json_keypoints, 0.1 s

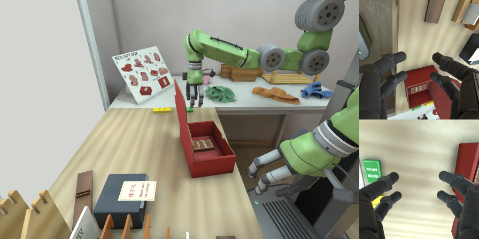R 520 -272 903, 0 0 -100, 3 100 0, 63, tips 18 -39 146, 18 39 146, -18 39 146, -18 -39 146. L 480 235 928, 34 -27 -90, 94 0 35, 40, tips 18 28 147, 18 -28 147, -18 -28 147, -18 28 146. Base. Camera 718 469 1258, -15 -85 -51, -98 18 -1
{"right": {"points": [520.2, -272.2, 1022.5, 518.4, -312.8, 902.3, 520.8, -230.3, 902.7], "thumb": [18.5, -39.3, 146.4], "index": [18.4, 39.2, 146.2], "middle": [-18.4, 38.9, 146.1], "ring": [-18.4, -39.4, 146.5]}, "left": {"points": [439.2, 266.5, 1036.4, 507.8, 234.7, 938.5, 451.3, 234.5, 917.5], "thumb": [18.0, 28.1, 146.9], "index": [18.4, -28.2, 146.8], "middle": [-18.4, -28.2, 146.8], "ring": [-18.4, 27.7, 146.5]}, "base": [0.0, 0.0, 0.000]}

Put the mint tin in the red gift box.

{"right": {"points": [523.7, -327.1, 1014.8, 520.4, -368.6, 894.9, 525.7, -286.2, 894.7], "thumb": [18.5, -39.6, 146.4], "index": [18.4, 39.5, 146.2], "middle": [-18.4, 39.3, 146.1], "ring": [-18.4, -39.8, 146.5]}, "left": {"points": [439.7, 266.3, 1036.3, 508.1, 234.7, 938.2, 451.5, 234.5, 917.3], "index": [18.4, -27.7, 147.1], "middle": [-18.4, -28.3, 147.1], "ring": [-18.4, 28.4, 146.7]}, "base": [0.1, -0.1, 0.000]}
